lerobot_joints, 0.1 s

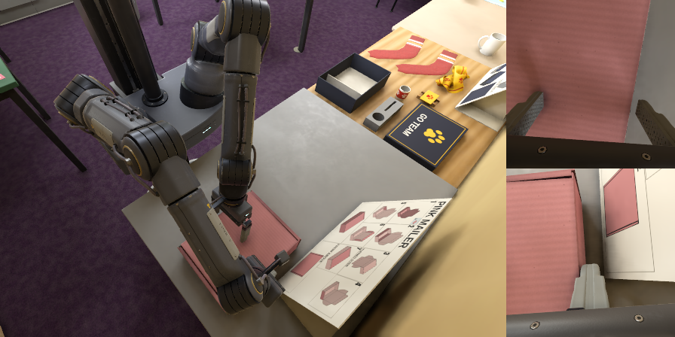R joints -10 78 -34 47 -134 -66 70, 655 -98 76, 0 47 -88, 100 -2 -1, 0. L joints -31 62 -2 88 -14 31 -48, 477 -93 96, 8 -21 -97, -100 -3 -7, 110. Torso joints 593. Base. Camera 729 -251 832, -39 39 -83, 68 73 2
{"right_j1.pos": -10.0, "right_j2.pos": 77.5, "right_j3.pos": -34.2, "right_j4.pos": 46.9, "right_j5.pos": -133.8, "right_j6.pos": -66.3, "right_j7.pos": 70.2, "right_grip.pos": 0, "left_j1.pos": -30.7, "left_j2.pos": 62.2, "left_j3.pos": -2.2, "left_j4.pos": 87.8, "left_j5.pos": -14.0, "left_j6.pos": 30.8, "left_j7.pos": -47.8, "left_grip.pos": 100, "t1.pos": 593.0, "forward.pos": 0.0, "left.pos": 0.0, "turn_left.pos": 0.0}

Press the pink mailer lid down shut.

{"right_j1.pos": -10.0, "right_j2.pos": 77.5, "right_j3.pos": -34.2, "right_j4.pos": 46.9, "right_j5.pos": -133.8, "right_j6.pos": -66.3, "right_j7.pos": 70.2, "right_grip.pos": 0, "left_j1.pos": -29.8, "left_j2.pos": 63.0, "left_j3.pos": -1.4, "left_j4.pos": 86.7, "left_j5.pos": -13.5, "left_j6.pos": 32.1, "left_j7.pos": -48.5, "left_grip.pos": 100, "t1.pos": 592.9, "forward.pos": 0.0, "left.pos": 0.0, "turn_left.pos": 0.0}
